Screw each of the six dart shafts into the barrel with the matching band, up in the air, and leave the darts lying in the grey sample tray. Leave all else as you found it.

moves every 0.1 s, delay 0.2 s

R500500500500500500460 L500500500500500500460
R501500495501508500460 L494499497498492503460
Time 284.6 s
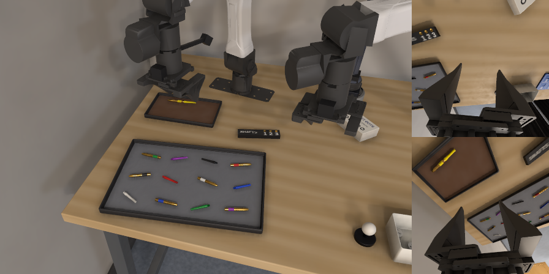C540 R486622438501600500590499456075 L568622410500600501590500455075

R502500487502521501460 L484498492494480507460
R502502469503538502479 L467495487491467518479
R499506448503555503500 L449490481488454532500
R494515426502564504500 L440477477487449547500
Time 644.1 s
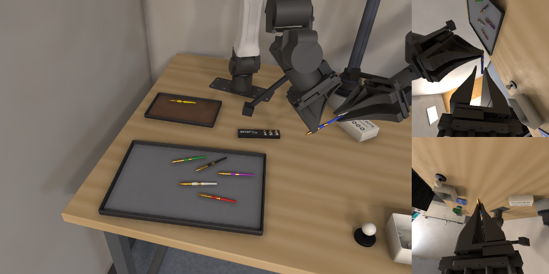C540 R560617396560578482483535592006 L569605404415533460540591491016

L500501500517493504500
L499498499490503498500
L498496498464514492500
L497495499441524487500
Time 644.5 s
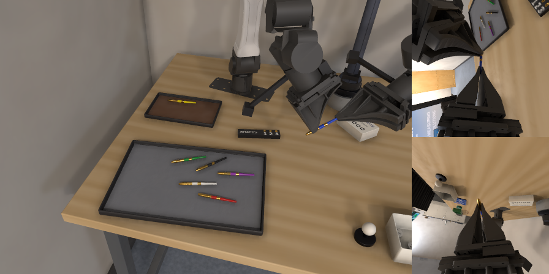C540 R560617396560578481483535592006 L570606404418542461528589536003

L497494500425532483500
L497494501414538481500
L497494502408542480500
L497494502404545480500
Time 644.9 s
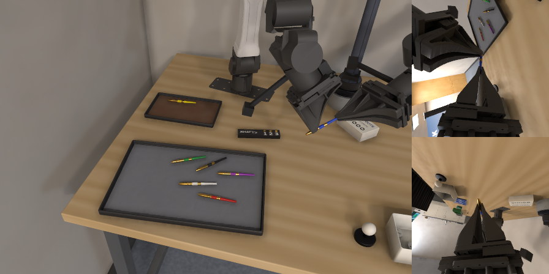C540 R560617396560578481483535592006 L570606404416537460537593507003

L497494503402547481500
L498495503401549482500
L498497504400550482500
L499500505400551483500
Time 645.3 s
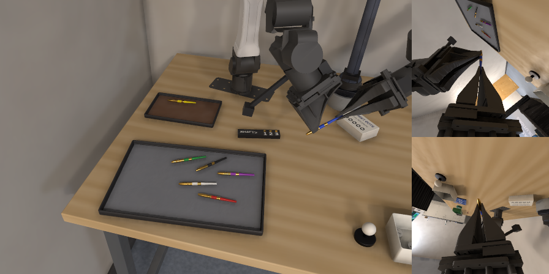C540 R560617396561577482483535592006 L570605404409526466542563435003

L500504505400552483500
L500505505401552484500
L500506505401551485500
L501506505401550486500
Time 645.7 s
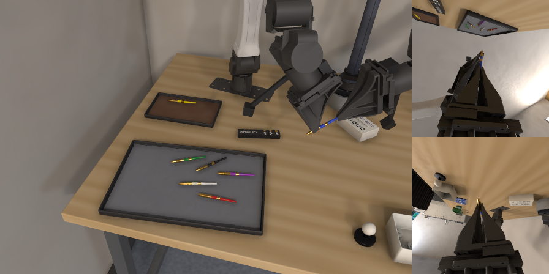C540 R560617396561577482483535592006 L570605404404522483518501402003

L501506504401549486500
L501506503401547486500
L502506501405543486500
L502506499422534488500
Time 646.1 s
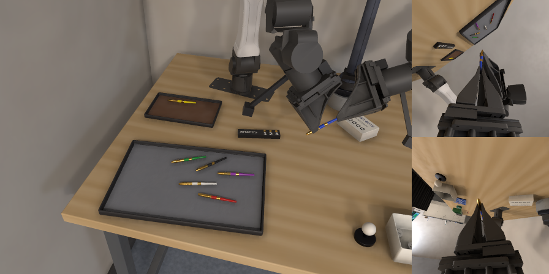C540 R560617396560578482483535592006 L570606404404529502476425438003

L502505498443524490500
L502505498
hold
hold
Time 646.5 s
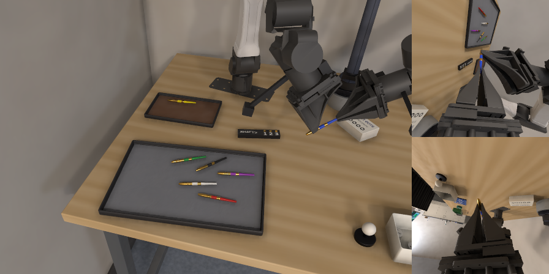C540 R560617395560578481483535592006 L570607404409541506460409509003

L502504499493502496523
hold
L502504499497501497500
hold
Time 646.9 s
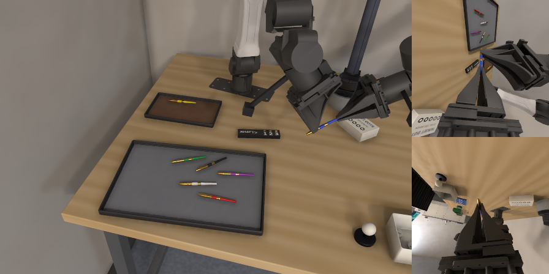C540 R560617395560578481483535592005 L570607404410543505459413527005

R495500499500499501500
R487505496500498502500
R471511492502499505500
R448518486504503510500
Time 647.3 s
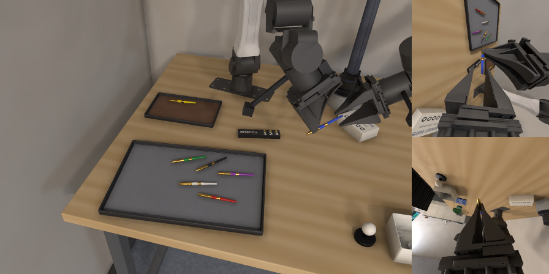C540 R560617395560578481483535592005 L570607404411545505458414528026

R427523480506507515500
R412524478508510518500
R403523481509512520500
R399521487511512521500
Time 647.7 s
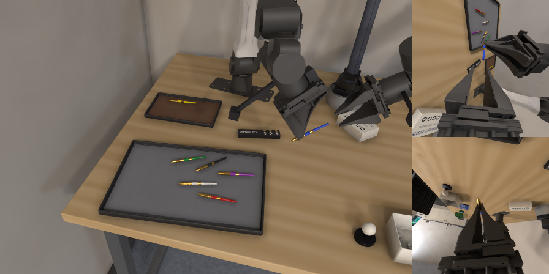C540 R552620393557580482484532593006 L570607404411545505458414529026

R397520494512512520500
R397518502514512520500
R399518508515512519500
R400517514516511518500
